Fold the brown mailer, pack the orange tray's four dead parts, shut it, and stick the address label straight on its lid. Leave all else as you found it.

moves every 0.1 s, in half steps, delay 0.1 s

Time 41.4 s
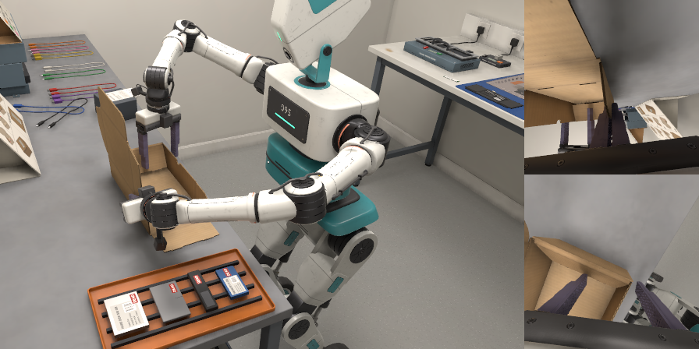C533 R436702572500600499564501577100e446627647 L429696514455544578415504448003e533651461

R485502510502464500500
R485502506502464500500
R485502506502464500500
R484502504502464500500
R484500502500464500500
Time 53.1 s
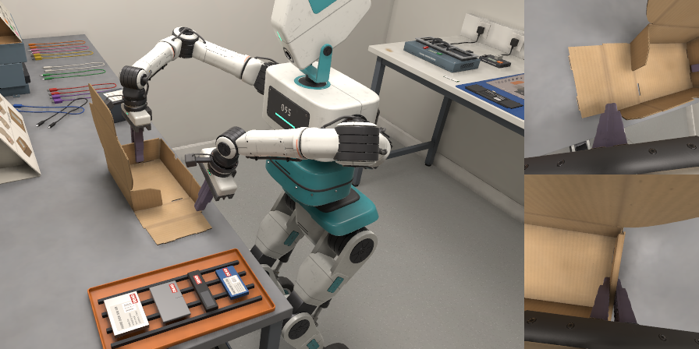C533 R418706578500600500448500586009e444633649 L475701515471592527454461580000e554615459

L542506581502502484500
L503510591500502486500
L476510584501502490500
R500500500500500500500 L477508554
hold
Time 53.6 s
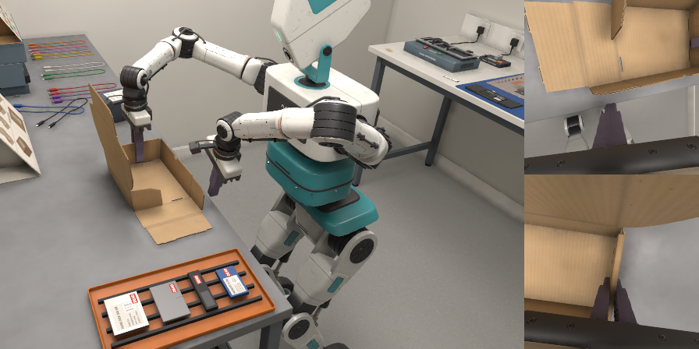C533 R418706578500600500448500585009e444634649 L479702536482594528451467581000e543609469

L498500500
hold
L495500495
L475496463498500498500e501510492
L448490435495500497500e493518491
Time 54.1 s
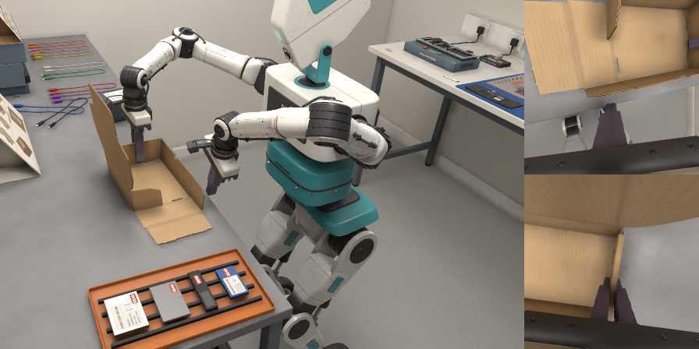C533 R418706578500600500448500585009e444634649 L477703535482594529451466581000e541610470

L421490445493500495500e467520509
L408490477491500495500e439518537
R500502500 L408492523492500497500e424512561
L423494558492500497500e424506578
L459498583492500497500e439496582
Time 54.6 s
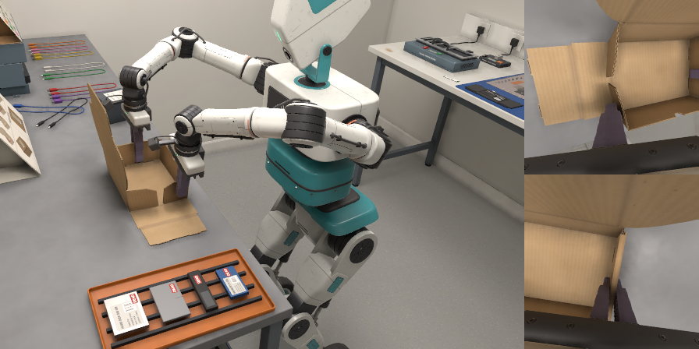C533 R418706578500600500450500586009e444633649 L456700530488597523450474583000e529615476

L492500584492498499500
L507496521498498502500
L506490447505500503500
L509490408509500505500
L515494407509500505500
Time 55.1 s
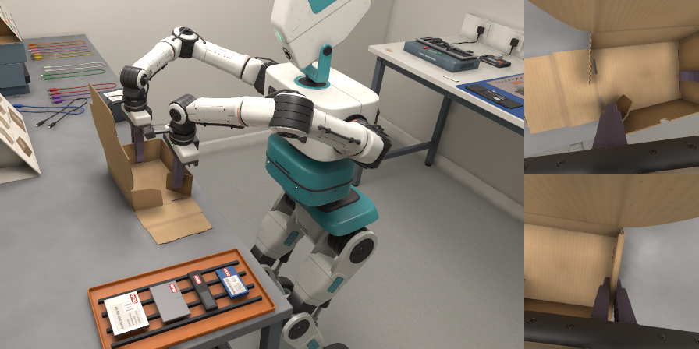C533 R418706578500600500448500585009e444633649 L454699534488597520450476583000e523614484

L522498412509500505500e557512431
L528502413509500505500e562512437
L532502413509500505500e564518438
L532504415509500505500e564524442
L532504415509500505500e563526448
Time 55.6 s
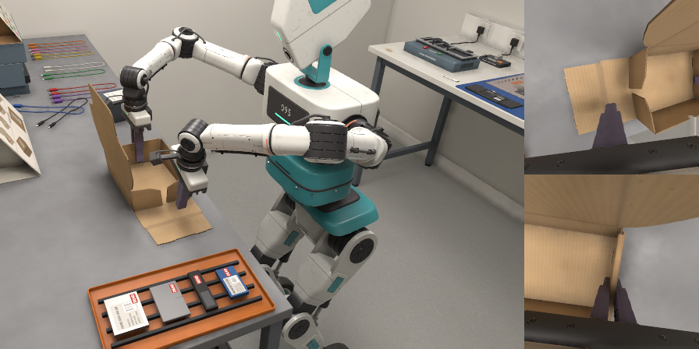C533 R418706578500600500448500585009e444633648 L461698509482594529451466581000e540618465

L532504415509500505500e562530455
R498500500495500497500 L532504415509500505500e561530461
R498500502491500495500 L529508421507500503500
R498500502489500494500 L514530458
R500500500491500493500 L498548498500500500500
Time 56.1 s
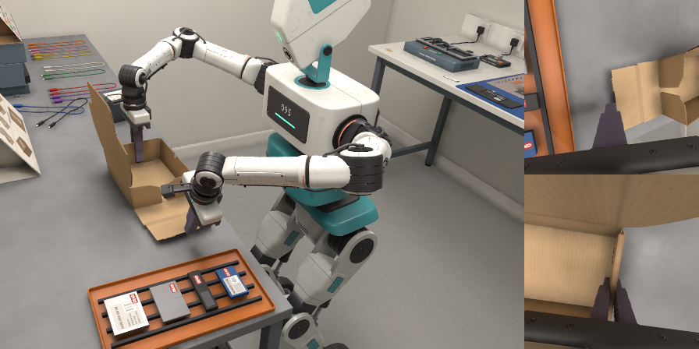C533 R418706578502600496448505585009e445634650 L469700488478591536453458577000e557626453

R500500500 L481536533
L471508549
L472482546e465478521
L479466535496500499500e469468525
R505500493500500500500 L476458544491500495500
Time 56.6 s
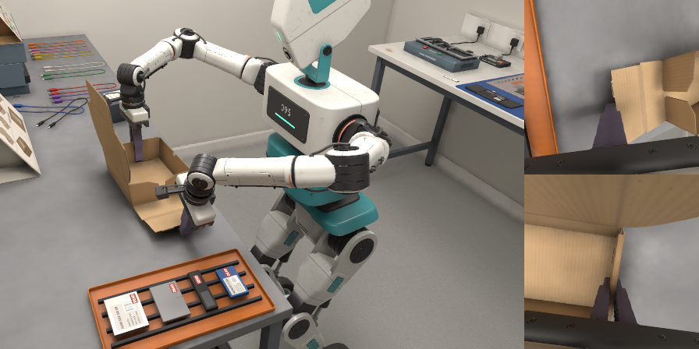C533 R417706580503600495448506585009e445635652 L465704495479591535453459578000e551627455

R506500489502500502500 L473458550487500492500
R506500489502500502500 L471456553484500490500
R505500491502500502500 L471454551482500488500
L467456553480500489500
L466462559480502489500
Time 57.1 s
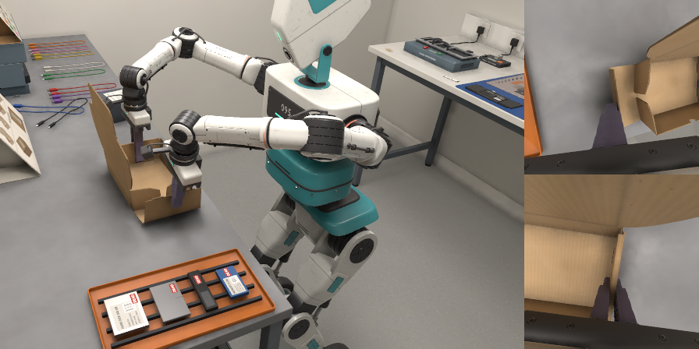C533 R418706579500600500449500586009e444634649 L457692507487597522450475583000e538617467

L464468560480500489500
L464474562480500489500e437484596
L463484564480500491500e438494602
L464492560482500490540e444508599
L477498538489500494540
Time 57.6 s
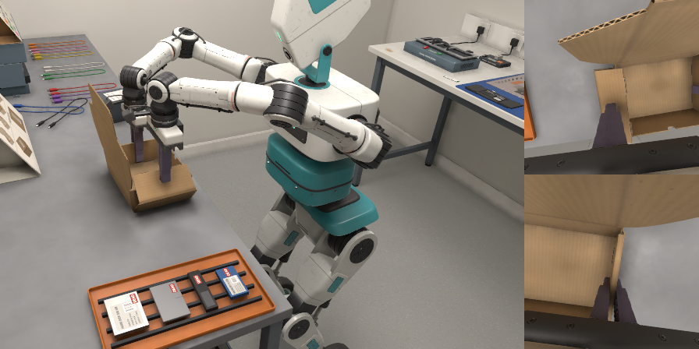C533 R418706579500600500449500586009e444634649 L448685523498600503448496585000e520612492

L492500513496500499540
L500502500500500502540
L500502498502500502540
L500502500500500500540
L500502500500500500540
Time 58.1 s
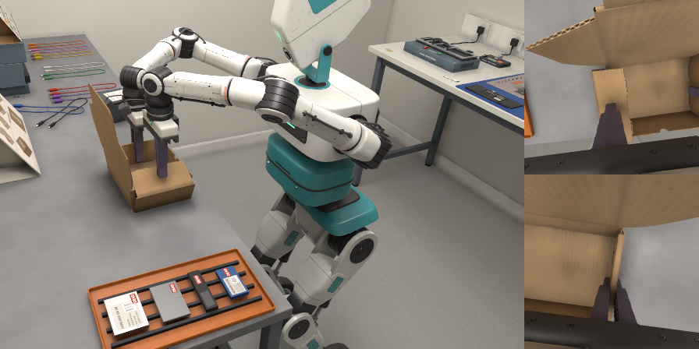C533 R418706578500600500448500586009e444634649 L446685526500600500448500585007e516613499

L500500500500500500540
L500500500500500500540
L498500500500500500527
hold
hold
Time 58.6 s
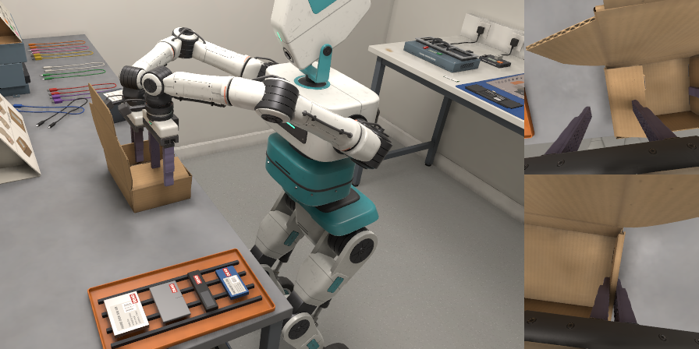C533 R418706578500600500448500586009e444634649 L446685526500600500448500585084e516613499

L500504502
L500522502
L500542500500500500472
L502556498
L502558498
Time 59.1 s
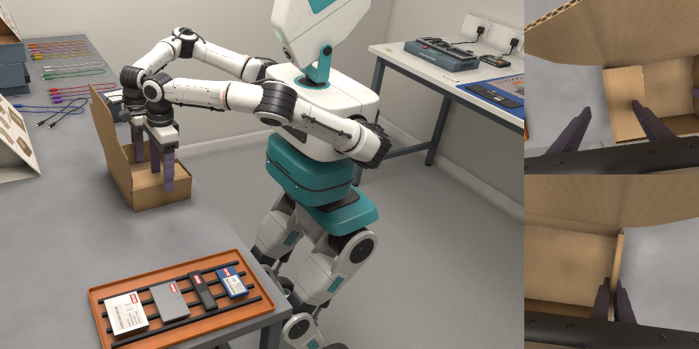C533 R418706578500600500448500586009e444634649 L446691527500600500448500585085e515614499

L500556500
L500552500
L502544498e492514501
L502536498e494510503
L500522500
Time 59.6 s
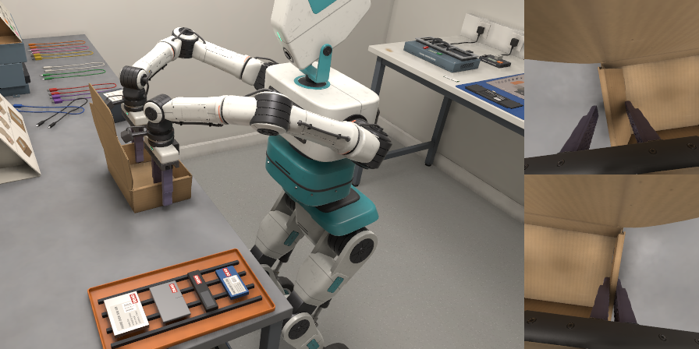C533 R418706578500600500448500586009e444634649 L446704527500600500448500585057e513620497

L500508500
hold
L500500500500500500460
L500500500500500500460
L500500498500500500460
hold
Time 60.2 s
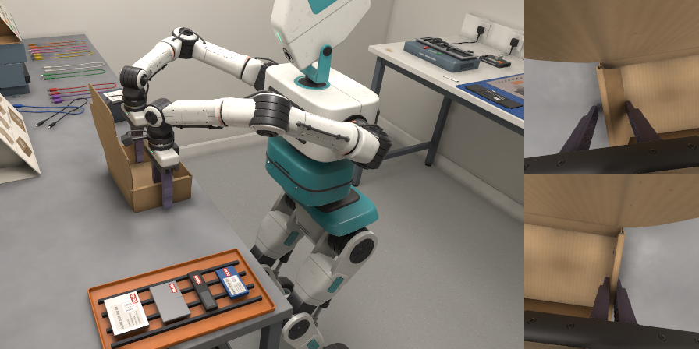C533 R418706578500600500448500586009e444634649 L446706527500600500448499585052e513621497

L502498498500500500460
L503500495498500498500
hold
hold
hold
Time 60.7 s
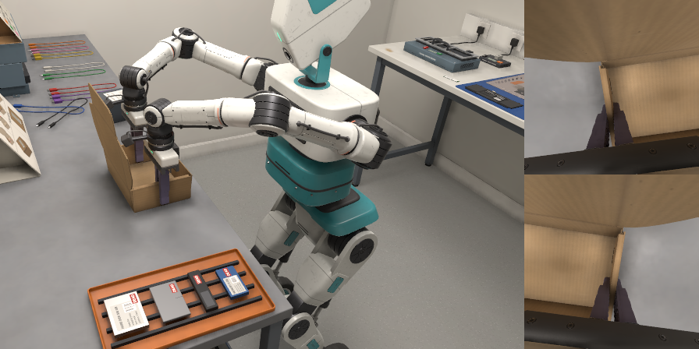C533 R418706578500600500448500586009e444634649 L446706526500600500448500585009e513621497

R507500465500500500506 L506498469500500500506
R512500432 L509498436
R514500417 L511500420
R515502419 L511500424
R515502421 L512500426e525496460
